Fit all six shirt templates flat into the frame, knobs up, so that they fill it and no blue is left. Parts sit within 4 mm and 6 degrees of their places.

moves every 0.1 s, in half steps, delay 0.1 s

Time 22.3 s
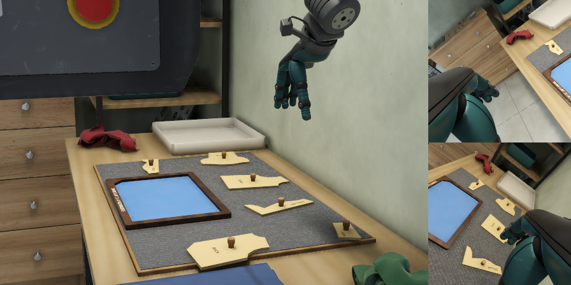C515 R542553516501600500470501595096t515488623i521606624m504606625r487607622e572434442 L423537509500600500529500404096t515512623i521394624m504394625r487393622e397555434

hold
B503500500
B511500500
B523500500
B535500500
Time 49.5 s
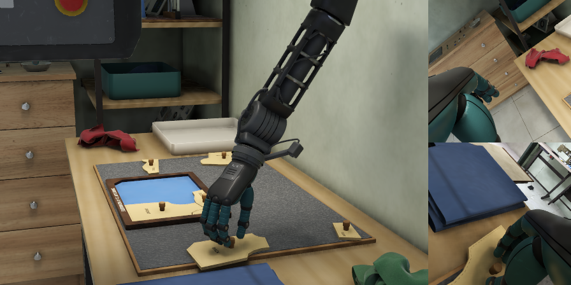C515 R513610495500600500433500425029t515525624i521569625m504568625r488569622e566482525 L398537588500600500529500404096t515512623i521394624m504394625r487393622e373555513

hold
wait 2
Rt499502500i501498500m499498500
Rt500505500i501496499m500496499
hold
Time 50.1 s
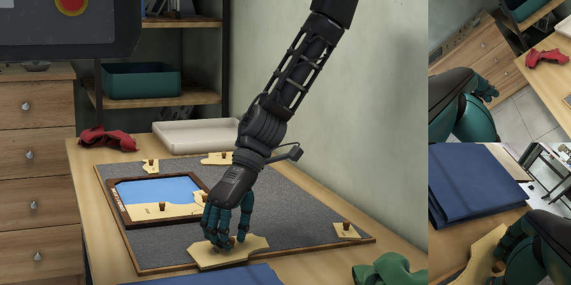C515 R513611495500600500433500425027t515526624i521568625m504567625r488569622e566484526 L398537588500600500529500404096t515512623i521394624m504394625r487393622e373555513

Rt501505500i501496499m500496499
Rt501506499m500496498
Rt501506499i500497499
Rt501505499i500497499m500496498
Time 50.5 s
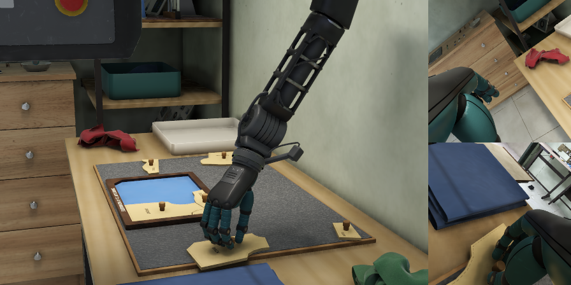C515 R513611495500600500433500425015t516533624i522563624m504562623r488569622e566484526 L398537588500600500529500404096t515512623i521394624m504394625r487393622e373555513

Rt500504500
Rt500504500i500498500m500497499
Rt500504499m500497498
Rt500506498i500498500m501497498
Rt499507498i499498499
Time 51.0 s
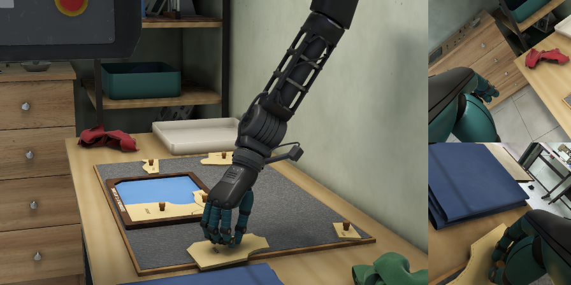C515 R513611495500600500433500425007t516537624i522560623m504559621r488569622e566484526 L398537588500600500529500404096t515512623i521394624m504394625r487393622e373555513

R500498500i499497499
R500486500m500497499
R500472500i500498500m500497499
R500458498t500506498
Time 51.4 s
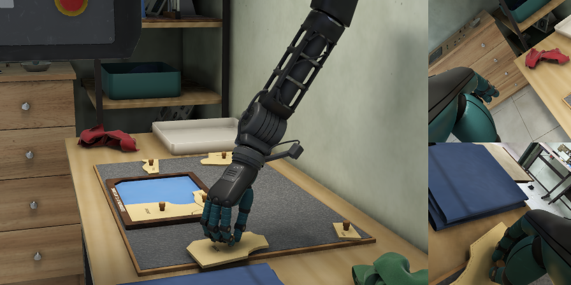C515 R513609495500600500433500425006t516538624i521560623m504559621r488569622e566483525 L398537588500600500529500404096t515512623i521394624m504394625r487393622e373555513

R500452498
R498468500
hold
hold
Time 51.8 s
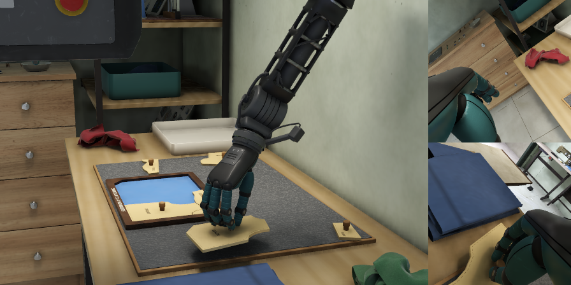C515 R513602495500600500433500425006t516539623i522560623m504559622r488569622e566474521 L398537588500600500529500404096t515512623i521394624m504394625r487393622e373555513

R500500500
R500498502500502500500
R495496514
R485494527
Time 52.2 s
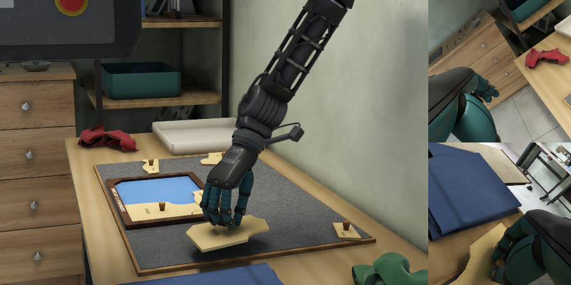C515 R513602495500600500433500426006t516539623i522560623m504559622r488569622e566474521 L398537588500600500529500404096t515512623i521394624m504394625r487393622e373555513

R475494546
R467494563500502500500
R460496578
R455498586500504500500
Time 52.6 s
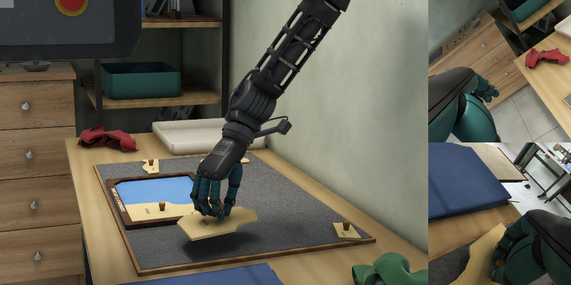C515 R507601506500600500432500427006t516539623i522560624m504559622r488569622e566475522 L398537588500600500529500404096t515512623i521394624m504394625r487393622e373555513

R451500589
R450500591498504500500
R450500591
R452500592500504502500
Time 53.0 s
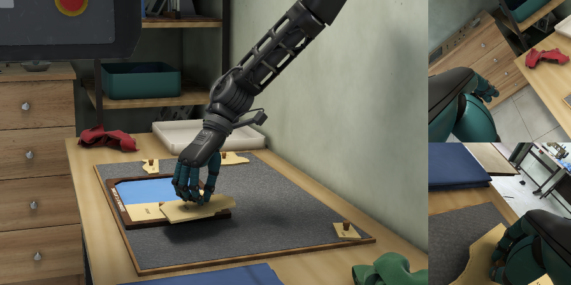C515 R497601525501600499430500428006t516539623i522560624m504559622r488569622e566483527 L398537588500600500529500404096t515512623i521394624m504394625r487393622e373555513

R453500590
R453498590500504500500
R451498589
R450500591500504500500
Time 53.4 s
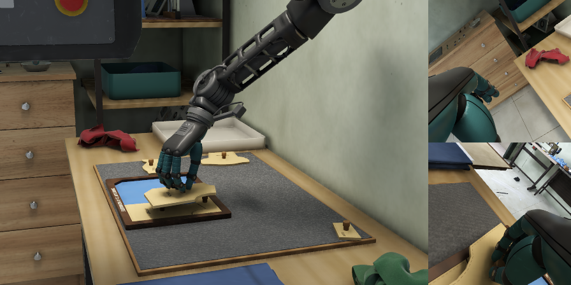C515 R487601544500600498429499430006t516539623i522560624m504559622r488569622e563493535 L398537588500600500529500404096t515512623i521394624m504394625r487393622e373555513

R452500592e471538551
R453500590500502500500
R452498592500504500500
R453500588
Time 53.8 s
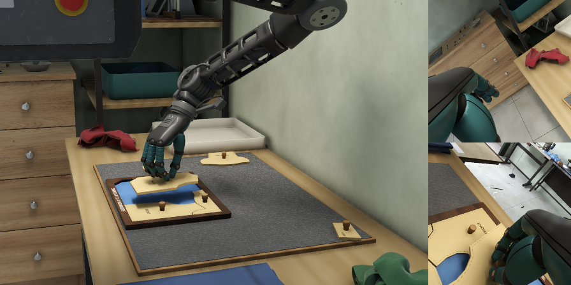C515 R476601563500600498428499431006t516539623i522560624m504559622r488569622e556502546 L398537588500600500529500404096t515512623i521394624m504394625r487393622e373555513

R458502578
R463506569500502500500
R470510555
R478514542500502500500
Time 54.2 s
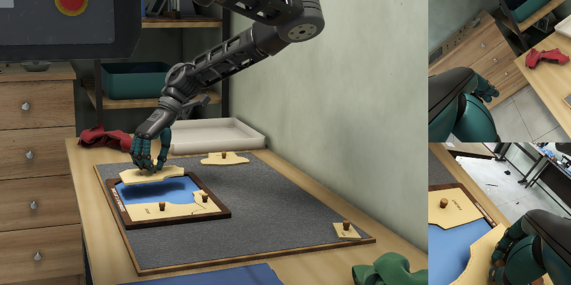C515 R468602579500600497426498432006t516539623i522560624m504559622r488569622e548509555 L398537588500600500529500404096t515512623i521394624m504394625r487393622e373555513

R487516527
R493514513
R497508506
hold
